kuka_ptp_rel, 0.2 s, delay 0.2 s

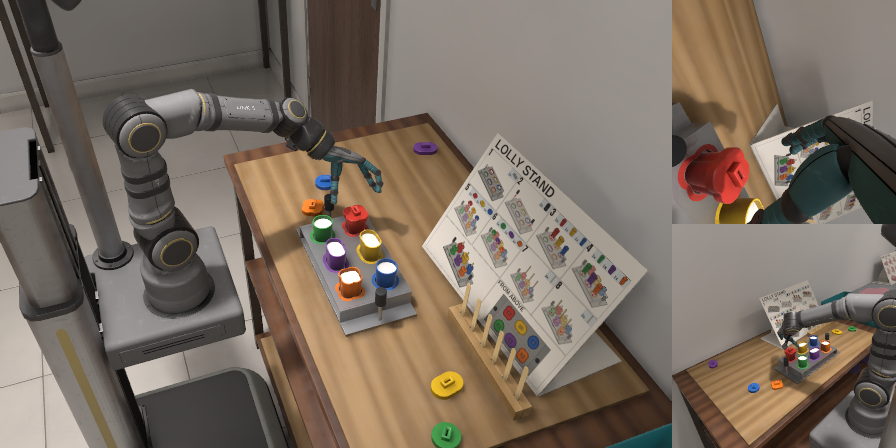R joints -13 -9 1 123 -55 43 39, 456 -11 152, 5 -51 -86, 100 0 6, 81, tips 12 -10 103, 19 87 105, 5 87 105. Torso joints 423. Base. Camera 49 -1014 1046, 25 70 -67, 94 -34 0

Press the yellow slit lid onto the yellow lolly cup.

PTP_REL {A1 0.76, A2 0.91, A3 -0.76, A4 -1.55, A5 1.67, A6 1.61, A7 0.95}
GRIP(71.0)
SET_thumb({thumb_x 0.0, thumb_y 12.4, thumb_z 0.6})
SET_index({index_x 0.2, index_y -8.8, index_z 1.0})
SET_middle({middle_x 0.3, middle_y -8.1, middle_z 0.2})
